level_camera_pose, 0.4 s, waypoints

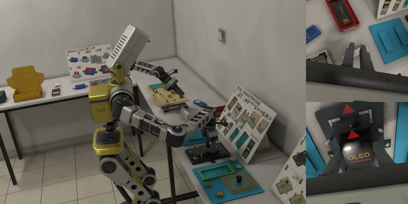R 210 1010 1542, 0 100 -1, 24 -1 -97, 70. L 100 887 2001, 66 70 -27, -38 0 -93, 14. Base. Camera 1835, -4 42 91, 99 10 0
R553753636500600499524499403070 L525722750566570473462500407014 B500500500

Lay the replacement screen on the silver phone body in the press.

R553755636500600499524499403066
